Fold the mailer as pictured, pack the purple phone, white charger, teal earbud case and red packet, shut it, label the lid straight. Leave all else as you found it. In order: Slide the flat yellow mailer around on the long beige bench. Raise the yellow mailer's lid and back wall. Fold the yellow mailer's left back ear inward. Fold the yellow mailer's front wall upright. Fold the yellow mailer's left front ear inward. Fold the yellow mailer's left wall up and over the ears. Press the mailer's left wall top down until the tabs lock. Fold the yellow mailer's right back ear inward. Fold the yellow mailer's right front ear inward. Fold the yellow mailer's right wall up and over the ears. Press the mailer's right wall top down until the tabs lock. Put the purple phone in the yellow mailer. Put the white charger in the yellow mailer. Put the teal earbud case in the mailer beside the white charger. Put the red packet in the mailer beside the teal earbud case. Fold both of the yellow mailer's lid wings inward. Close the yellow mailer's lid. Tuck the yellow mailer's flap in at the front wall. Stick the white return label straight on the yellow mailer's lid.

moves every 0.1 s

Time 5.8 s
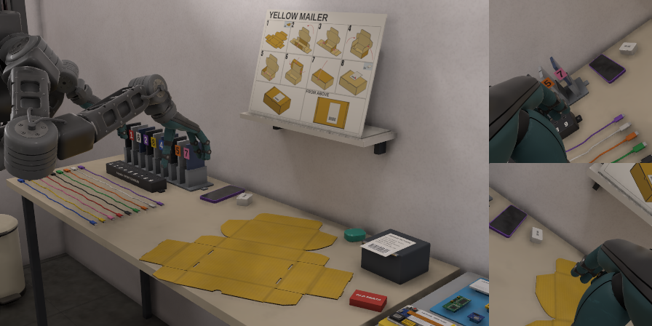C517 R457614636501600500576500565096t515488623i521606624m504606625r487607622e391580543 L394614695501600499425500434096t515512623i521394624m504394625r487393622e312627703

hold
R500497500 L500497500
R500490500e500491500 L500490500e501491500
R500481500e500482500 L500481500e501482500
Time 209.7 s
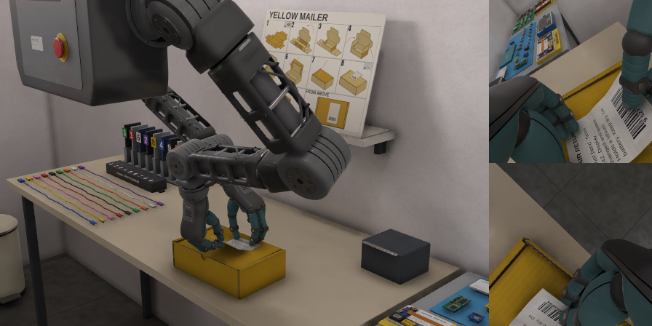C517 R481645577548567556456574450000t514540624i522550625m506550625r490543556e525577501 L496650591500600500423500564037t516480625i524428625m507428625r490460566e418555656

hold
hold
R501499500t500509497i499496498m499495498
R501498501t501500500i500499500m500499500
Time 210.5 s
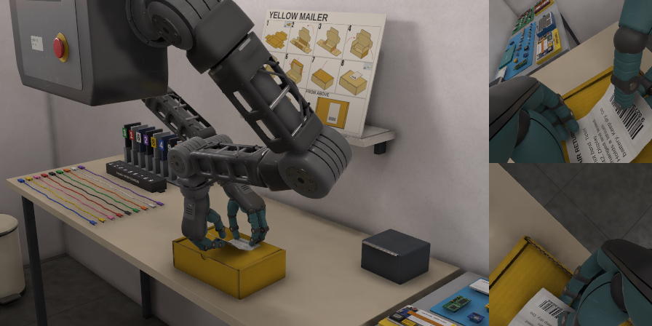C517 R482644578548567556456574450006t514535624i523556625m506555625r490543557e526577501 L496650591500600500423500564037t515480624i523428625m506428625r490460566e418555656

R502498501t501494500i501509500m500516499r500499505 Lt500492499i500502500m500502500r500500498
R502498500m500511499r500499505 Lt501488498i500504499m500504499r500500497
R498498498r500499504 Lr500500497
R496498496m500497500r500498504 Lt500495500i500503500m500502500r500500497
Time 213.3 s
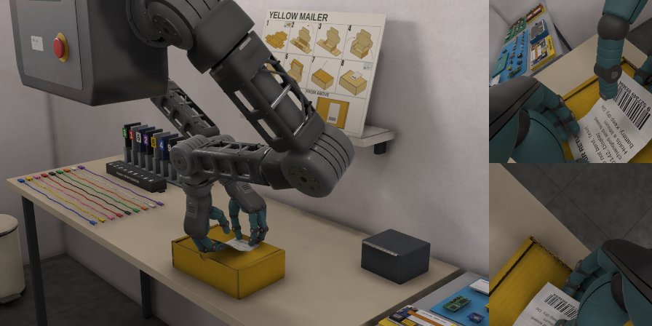C517 R483643577548567556456574450022t515528624i524565625m506566625r490540566e526576501 L496650591500600500429501570030t517475624i524430625m506430625r490460565e422552657

hold
R501500501t500504500i500496500m500495500
R502501501
R501502500i500496500m500495500
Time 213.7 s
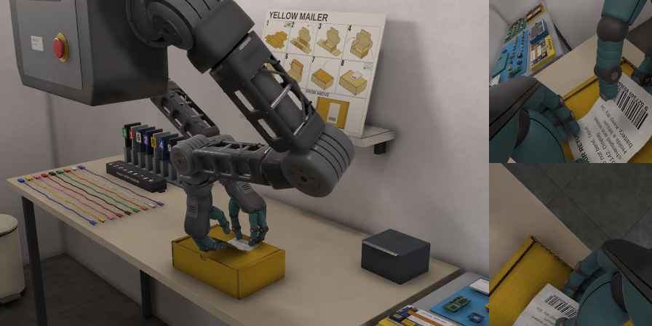C517 R484643578548567556456574450016t515531624i524562625m506562625r490540566e527576501 L496650591500600500429500570031t516475624i524430625m506430625r490460565e422552657

R499503499t500503500i500495500m500495500
R498503498t500503500m500495500
R498503499t500503500i500495500m500495500
R498503498t500504500i500495500m500495500
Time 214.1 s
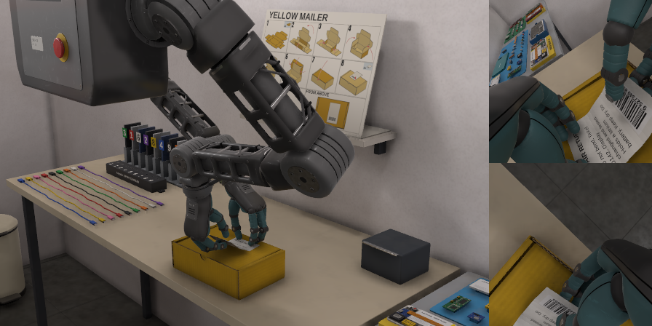C517 R483644577548567556456574450007t515535624i524557625m506556626r490540566e526576500 L496650591500600500429500570031t516476624i524430625m506430625r490460565e422551657

R498503499i500495500m500495500
R499503498t500504500i500495500m500496500
R499502499t500504501
R499502499t500501500
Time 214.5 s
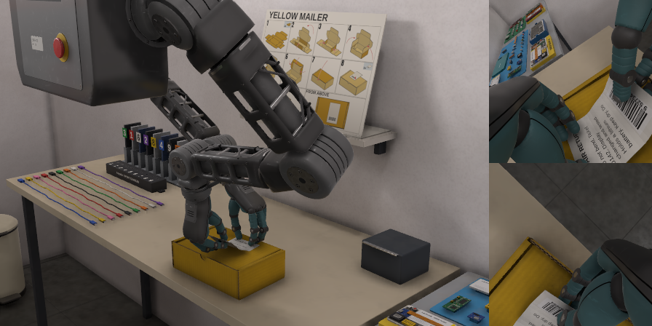C517 R483645577548567556456574450000t515538625i524552626m506552626r490540566e526576500 L496650591500600500429500570031t516476624i524430625m506430625r490460565e422552657

Rt500506497i499497498m500496497
Rt501514494i498493497m499492495r500500497
Rt502519492i497491496m499490495
Rt502518493r500500497
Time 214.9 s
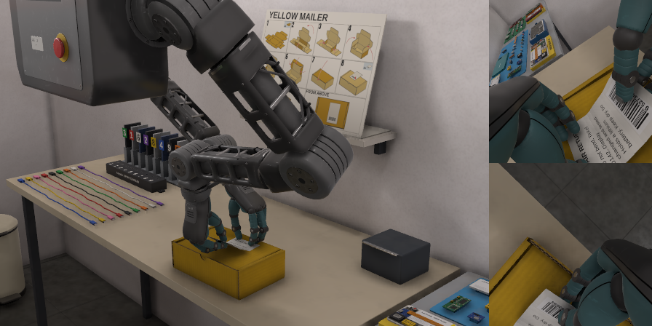C517 R483646577548567556456574450000t515540624i524550625m506550625r490540563e526576500 L496650591500600500429500570031t516476624i524430625m506430625r490460565e422552657

Rr500500497
hold
Rr500500497
hold
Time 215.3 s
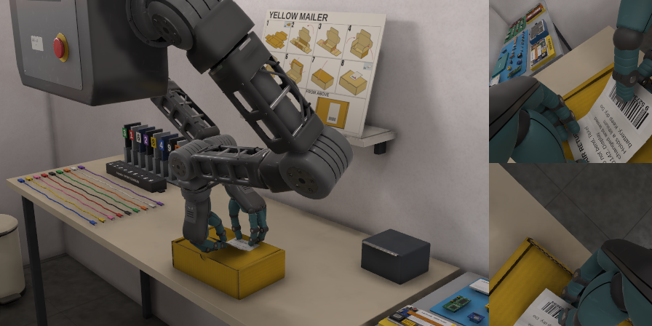C517 R483646577548567556456574450000t515540624i523550625m506550625r490540560e526576500 L496650591500600500429500570031t516476624i524430625m506430625r490460565e422551657

Rr500501497 L498502502e502497501
L498495502e500494503
L492492507500499501500m500499500
Rm499491495r500501499 L484491513500498500500t500502500i500499500m500499500r500500501
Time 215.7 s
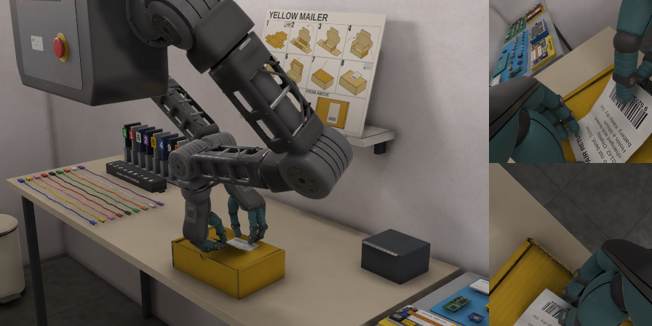C517 R483646577548567556456574450000t515540624i523550625m506550625r490541557e526576500 L495649592500600500429500570034t515477624i524428626m506429625r490460565e422550658

L474495522500496500500
L468498525500496500500
Ri499493497r500501499 L468501526500496500500
L472504523500497500500
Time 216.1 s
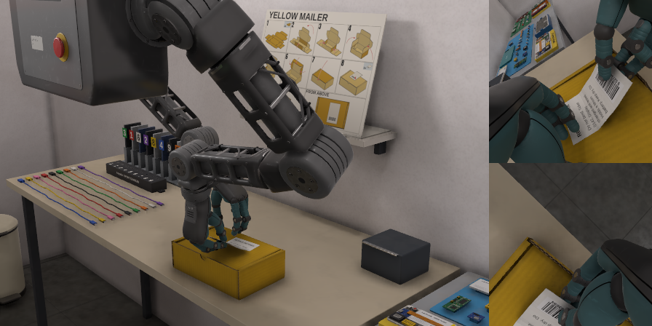C517 R483646577548567556456574450000t515540624i523550625m507550625r490542556e526576500 L484647602500600500425500566036t515479624i524428626m506428625r490460566e408547664

L479508517500497501500
L486511512
L493511506
hold
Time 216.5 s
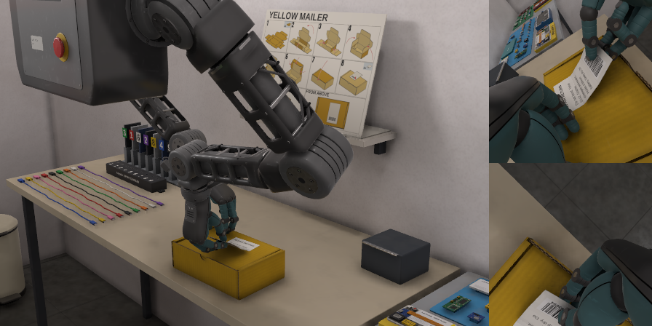C517 R483646577548567556456574450000t515540624i524550625m507550625r490543556e526576500 L478651607500600500423500564036t515479624i524428626m506428625r490460566e403546665

R501498500501500499500 L498504502
R502493501503501497500
R502489502505501495500
R502488503506500494500 Lm500500501
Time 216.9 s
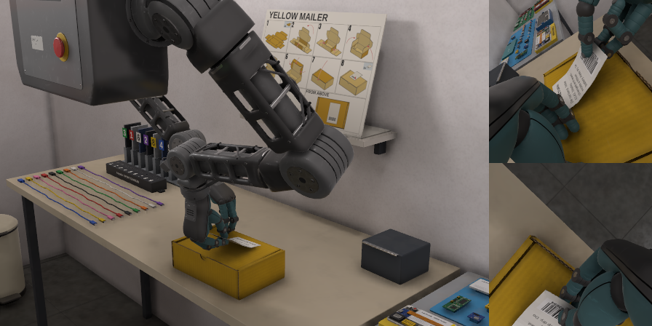C517 R483643577551563558458578453000t515540624i524550625m507550625r490543556e526576500 L478651607500600499423500564036t515478624i524427626m506428625r490460566e403546665

R502488503507500494500
R503488503508500493500 Lt500501501i500501500
R502487502509500493500
R501487502509500492500
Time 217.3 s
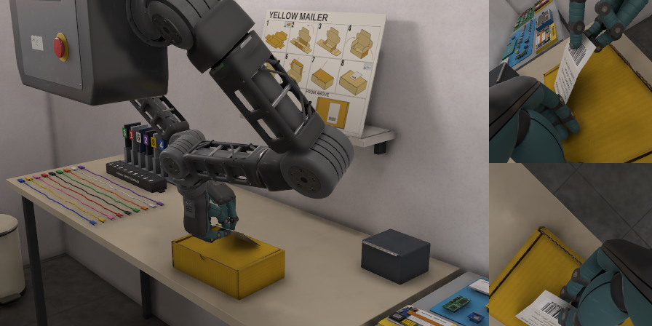C517 R485638578556552564466586461000t515540624i524550625m507550625r490543556e526576499 L478650607500600500423500564035t515478624i524428626m506428625r490460566e403546665

R500489502508500494500
Lm500500501
hold
R500500500500500499500
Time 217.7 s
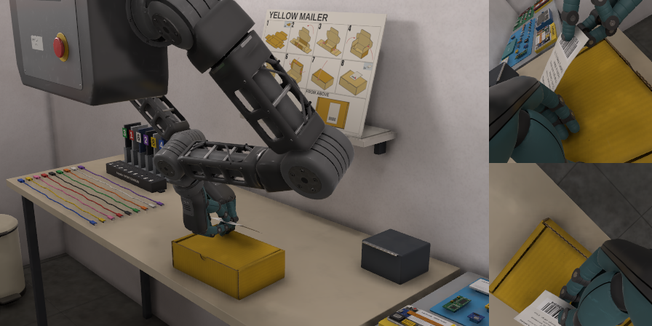C517 R485635579559544568470590468000t515540624i524550625m507550625r490543556e526576499 L478650607500600500423500564035t515478625i524428626m506428625r490460566e403546665

Lt499502500
hold
R499501501 Lt499506500i500496500m500495501
R497506503501504500500 L498499502t499507500m500494501
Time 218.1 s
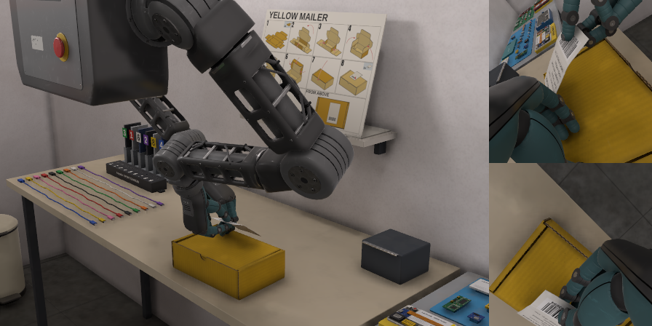C517 R485635579559543568471590467000t515540624i524550625m507550625r490543556e526576499 L478650607500600500423500564036t515479625i524427626m506428625r490460566e403546665

R495511504501507500500 L498493502t499507500
R494513502497506502500 L500487500500500500500t500502500m500495501
R495513499493503506500 L502486498t500499500i500499500m500500499
R497512497491501509500 L510491493
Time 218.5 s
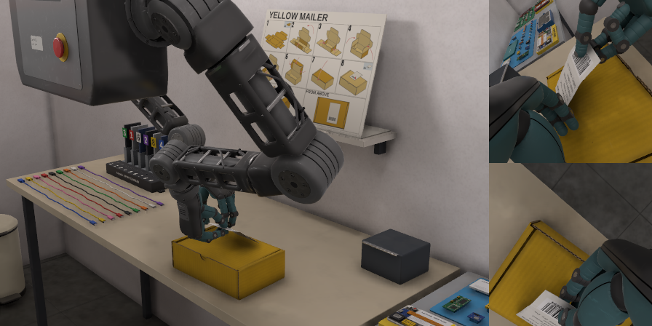C517 R483640580562548562466588467000t515540624i524550625m507550625r490543556e522579501 L478647608500600500423500564046t515484625i524424626m506422626r490460566e402544666

R497512496490500511500 L517497487
R497511496489500511500 L521500482m500501500
R498510497490500510500 L521501481
R498506499494500506500 L521501482
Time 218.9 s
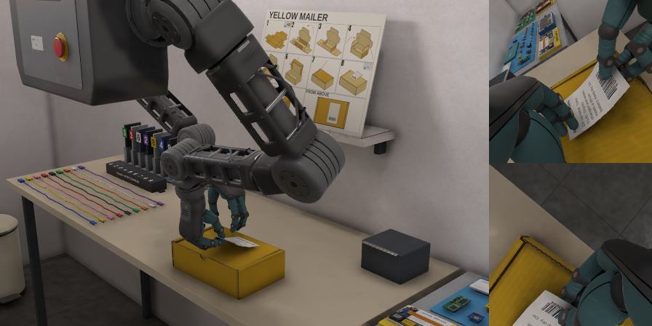C517 R481645578555564554454577455000t515540624i524550625m507550625r490543556e523579501 L485646601500600500423500564045t515483625i524424626m506423625r490460566e407548663

R500502500497500503500 L520501484
L513501489
R500500500
L501500500
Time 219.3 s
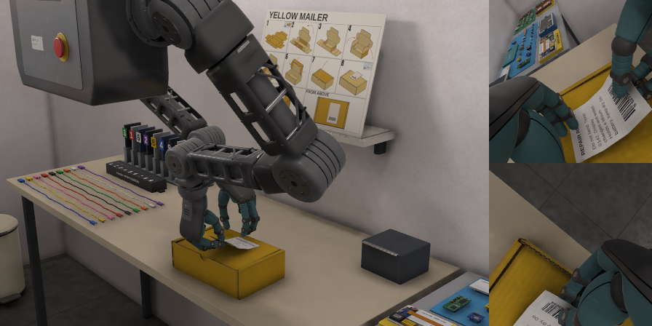C517 R481645578553567552452574453000t515540624i524550625m507550625r490543556e523578502 L490646597500600500423500564044t515483625i524424626m506424625r490460566e412551661

L500500501
hold
L500502499
L500507496
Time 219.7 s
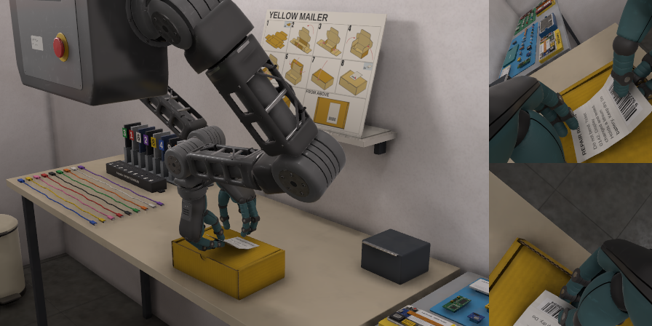C517 R481645578553567552452574453000t515540624i524550625m507550625r490543556e523578502 L490646597500600500423500564044t515483625i524424626m506424625r490460566e412551661

R501500500t503518492 L501511495
R502501501 L501514496
L500511499
L499507500
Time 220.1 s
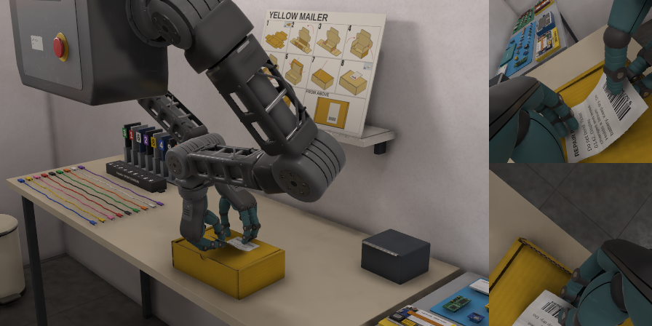C517 R482646578553567552452574453000t516540623i524550625m507550625r490543556e523578502 L491650595500600500423500564043t515483625i524424625m506425625r490460566e413554659

hold
hold
Lt500499500m500498501
hold
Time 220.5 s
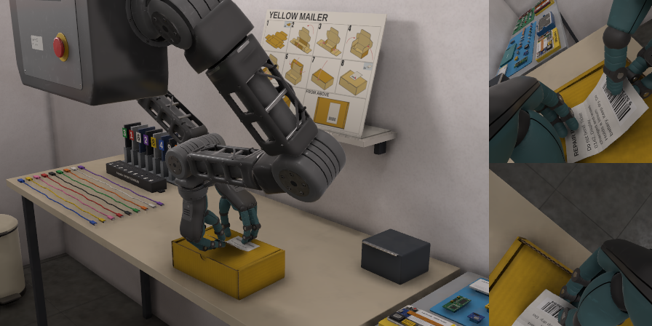C517 R482646578553567552452574453000t516540623i524550625m507550625r490543556e523578502 L491650595500600500423500564044t515483625i524424625m506425625r490460566e413554659

hold
hold
L498497501t500497500i500501500m500500501e502495503
L500490500t501490499i499504500m500503500r500500498e503492504
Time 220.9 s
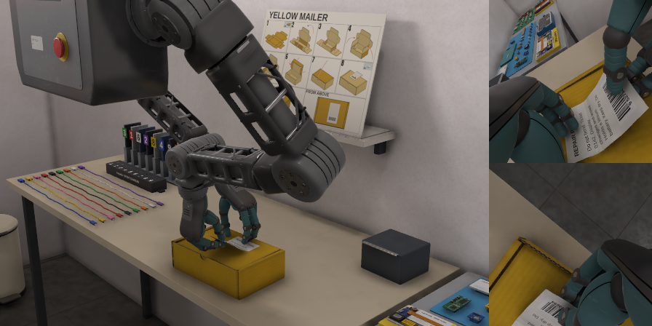C517 R482646578553567552452574454000t516540623i524550625m507550625r490543556e523578502 L491650595500600500423500564043t515482625i524424625m506424625r490460566e413553659

L509490491500502500500t501484497i499508499m500508498r500500497e512495500
L517495483500504500500t501483496i499510498m500509497r500500497e521501493
R501500500 L515503484t499506501i501498500m500499501r500500502
L507507494m500495502
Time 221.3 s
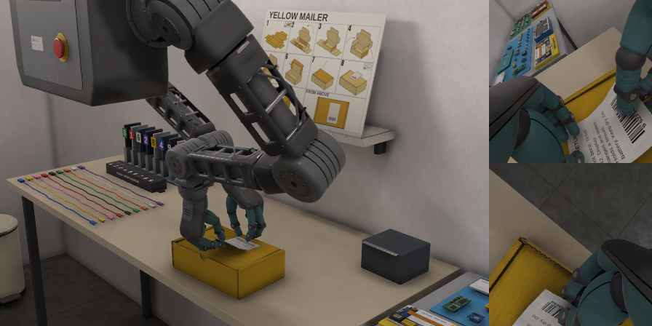C517 R482646578553567552452574453000t516540623i524550625m507550625r490543556e523578502 L495648590500600500426500567021t516468622i523432624m506432624r490460564e419553658

L500510500
L499509501
L500506499
Rt501513495i498495498m499493496
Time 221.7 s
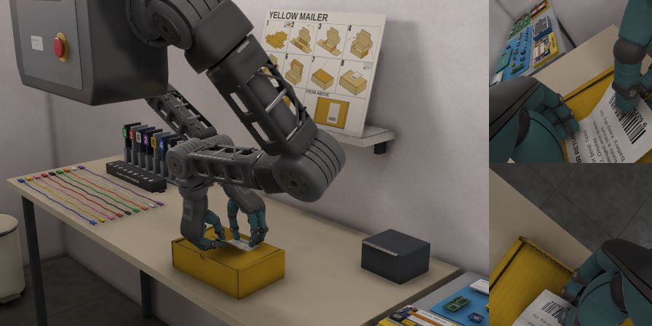C517 R482646578553567552452574454000t516540623i524550625m507550625r490543556e523578502 L496650590500600500426500567038t515480624i524427625m506428625r490460566e420554657

Rt500505499i499498500m500498499
Rt500499500i500501500m500501500
Rt500497500i501504500m500503500 Lt500499500m500498501
Rt500495500i501505500m500505500
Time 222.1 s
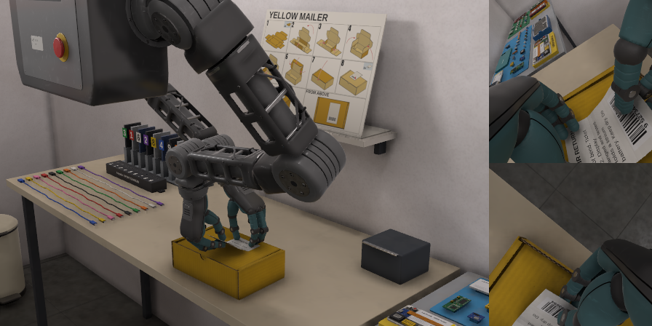C517 R482646578553567552452574454000t516538624i524552625m507551625r490543556e523578502 L496650590500600500426500567038t515480624i524427625m506428625r490460566e420554656

Rt500487500i501512499m501518500r500498504 Lm500497501
Rt500491501i500512500m500517500r500497506
Ri500509500m499516499r500498508
Ri499506500m499504500 Lt500499500
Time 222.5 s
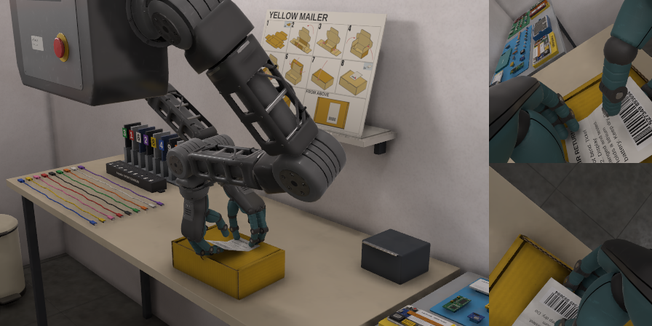C517 R482646579553567552452574454025t516528624i525565625m507570625r490540562e523578502 L496650590500600500426500567038t515480624i524427625m506428625r490460566e420554656

Ri498504500m500498500r500500504 Lm500497501
Rt499500500m500495501
R499498499 Lm500496501
R499496500m500498500 Lt500498500m500496502
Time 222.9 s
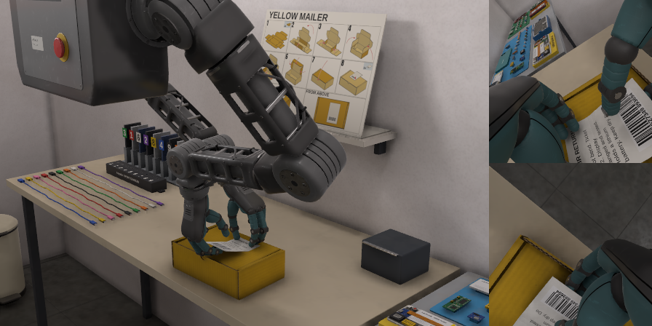C517 R482646578553567552452574454025t515527625i523568625m506568626r490540566e523578502 L496650590500600500426500567038t515480624i524427625m506428625r490460566e420554656

R501496501i500499500
R501496502 Lm500496502
R502496502i501498500
R502496502 Lm500495502
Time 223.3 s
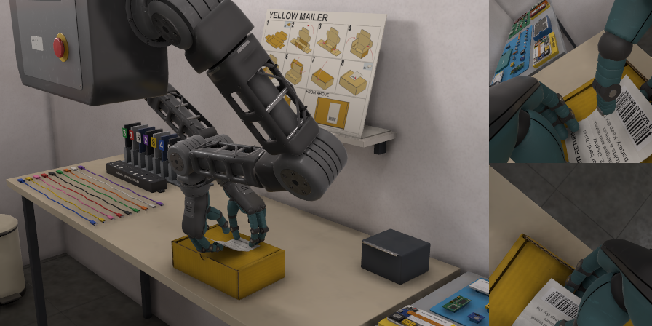C517 R483644579553567552452574453024t515527625i523567625m507566625r490540566e524578502 L496650590500600500426500567038t515480624i524427625m506428625r490460566e420554657

hold
hold
hold
R497500497 Lt500498500
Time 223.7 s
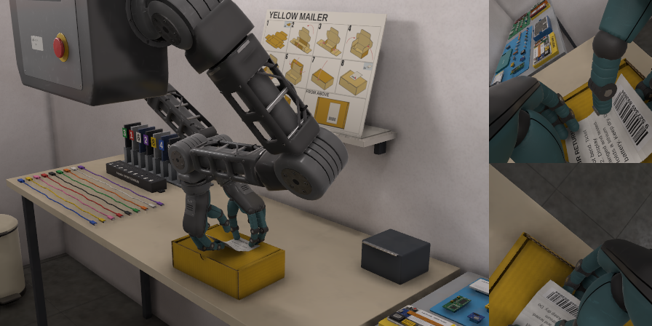C517 R483643579553567552452574453024t515527625i524567625m507566625r490540566e524578502 L496650590500600500426500567038t515480624i524427625m506427625r490460566e420554657

R494499494 Lt500497500m500494502
R491499491m499500500
R491500491
R491500490
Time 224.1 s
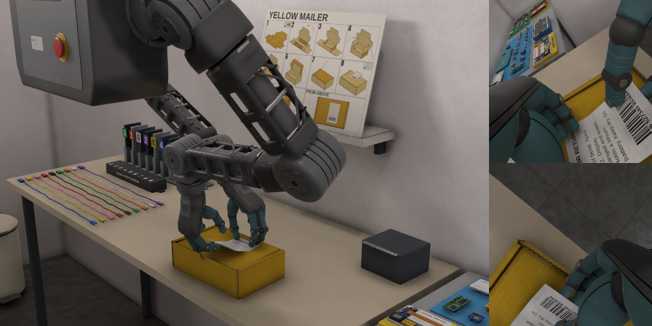C517 R480643577553567552452574454024t515527625i524567625m506566625r490540566e523578501 L496650590500600500426500567038t515480625i524427625m506427625r490460566e420554657

R490498488t500494500i500505500m500506500
R488496482t500482500i500517500m501518500
R490494475t500471500i500528500m501527500
R501491466t500467498i499529500m500530501
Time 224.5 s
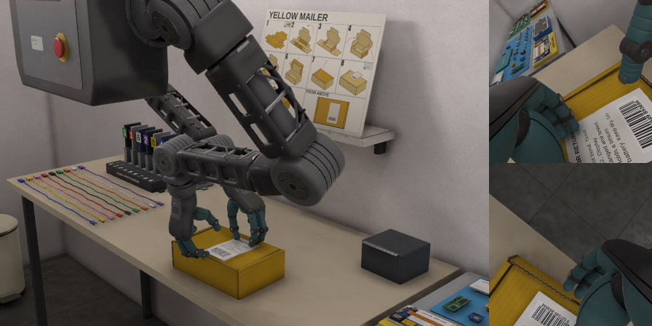C517 R476642571553567552452574454058t515510625i524584626m506584626r490540566e522579498 L496650590500600500426500567038t515479625i524427625m506427625r490460566e420554657

R515489458m500523500
R526488454i500508499m500512499
R529488454i500504499
R529488455
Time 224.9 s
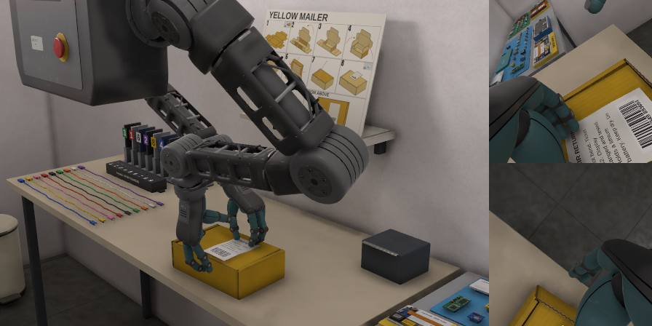C517 R483637553553567552452574454096t515488623i524603625m506606625r490540566e530571482 L496650590500600500426500567038t515479625i524427625m506427625r490460566e420554657

R527489457 Lt500499499
R518492472
R507497488
Lm500493502
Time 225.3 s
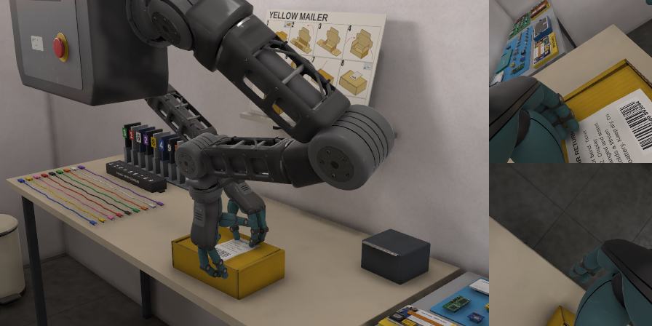C517 R491634541553567553452574454096t515488623i523604625m506606625r490540566e534562469 L496650590501600500426500567037t515480624i524427625m506428625r490460566e420554657

hold
L499504500m500493502
hold
Lt500499501
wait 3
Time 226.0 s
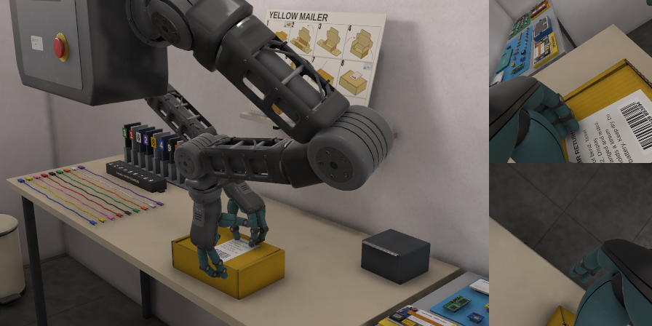C517 R491634542553567552452574453096t515488623i523604625m506606625r490540566e534562469 L496650590500600500426500567037t515479625i524427625m506426625r490460566e420554657

Lt499500500
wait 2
Lt499501500m501495502
L499504500
L499498500
L498492499
L488491489m500497501
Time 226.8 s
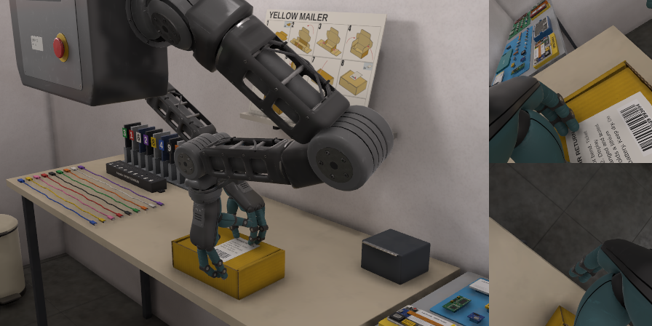C517 R491634541553567552452574453096t515488623i523604625m506606625r490540566e534562469 L495648590500600500426500567040t515479624i524427625m507421627r490460566e419554657

L476495477m499503499
R500500500 L476506477t501500500m499505498
L488513488
L499512499
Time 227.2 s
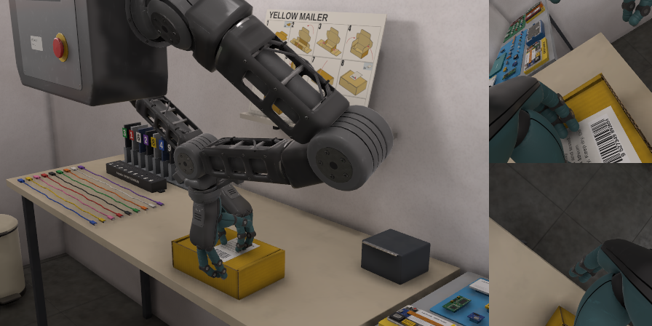C517 R491634541553567552452574453096t515488623i523604625m506606625r490540566e534562469 L488651583500600500426500567038t515480624i524427625m506426625r490460566e413559656

hold
Lt499499500
L499503501
L499497501
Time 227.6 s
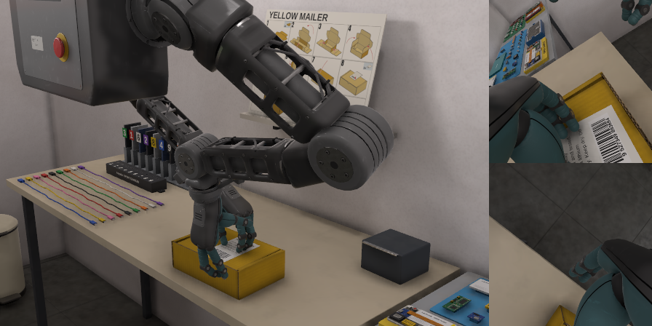C517 R491634542553567552452574453096t515488623i523604625m506606625r490540566e534562469 L488651583500600500426500567038t515480624i524427625m506426625r490460566e414559655

L498490501m501500501
L488489501
L474495502
L473506501
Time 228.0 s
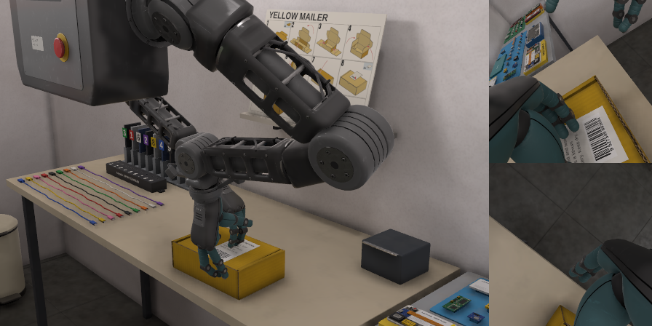C517 R491634542553567552452574453096t515488623i523604625m506606625r490540566e534562469 L484648584500600500426500567038t515479624i524427625m507426626r490460566e409558657

L486513501
L499512500
hold
Lm499498500
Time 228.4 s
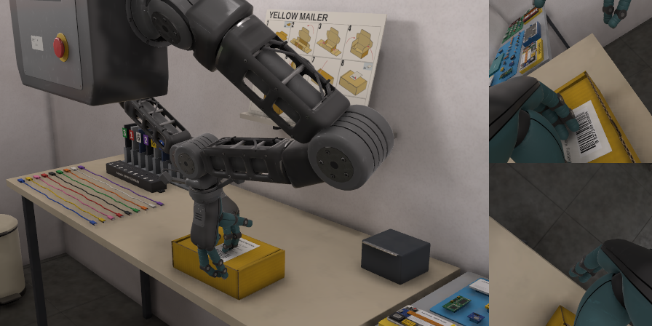C517 R491634542553567552452574453096t515488623i523604625m506606625r490540566e534562469 L480651584501600500426501567037t515479624i524427625m507428625r490460566e406559657

hold
L500497501500500501500m499498501
L500489500t500501500
L502488489e505499500
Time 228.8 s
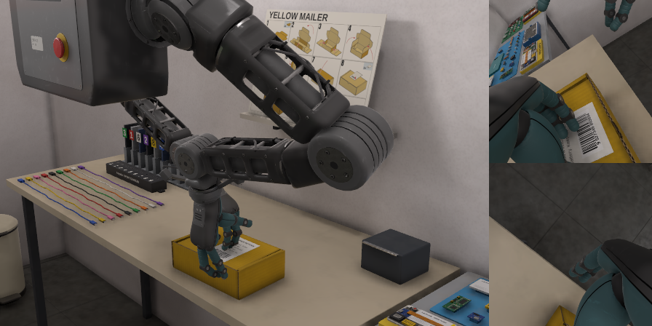C517 R491634542553567552452574453096t515488623i523604625m506606625r490540566e534562469 L480648584500600500426500567038t515480624i524427625m506426626r490460566e406558657

L505495477
L505506476m500501500
L502514488
L500513499
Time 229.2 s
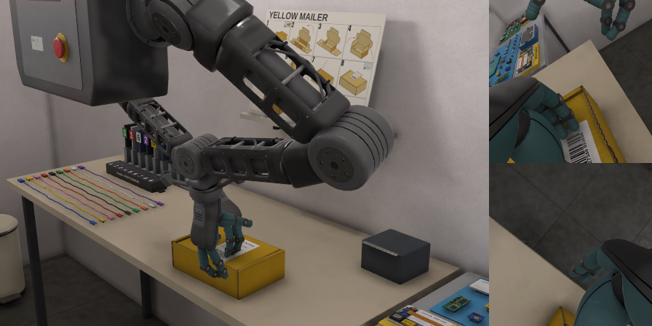C517 R491634541553567552452574453096t515488623i523604625m506606625r490540566e534562469 L482651577500600500426500567038t515480624i524427625m506427625r490460566e409562654

hold
hold
Lt500499500m500499500
hold
Lm501498501
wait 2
Lm500498501
hold
Lt499499500
Lm500497501
hold
Lm500497502
Lt499499500
Lm499497502
hold
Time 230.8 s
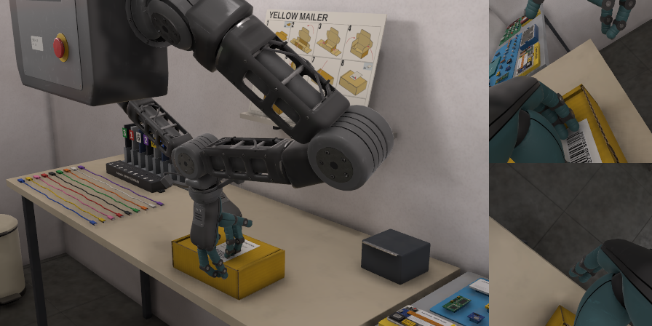C517 R491634542553567552452574453096t515488623i523604625m506606625r490540566e534562469 L482651577500600500426500567038t515480624i524427625m506428625r490460566e409563654

hold
Lt499498500m500496502
hold
hold
L499504501
hold
Lm500495502
hold
hold
L499504501
hold
hold
Lm501495501
hold
hold
Lt499500500m500495502
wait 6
Lt499501499
hold
Lt499501500
Lt500500501
hold
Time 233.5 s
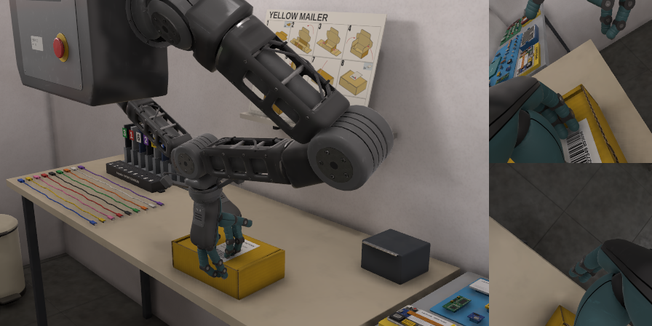C517 R491634542553567552452574453096t515488623i523604625m506606625r490540566e534562469 L482651577500600500426501567038t514480624i524427625m506427625r490460566e409563654

Lt501500500
Lt501500500
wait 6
Lt502500500
hold
hold
hold
hold
R502499499 L499502500
R510497497 L499495500m500494502
R520494495 L499486501t500507500i500494500m500488502
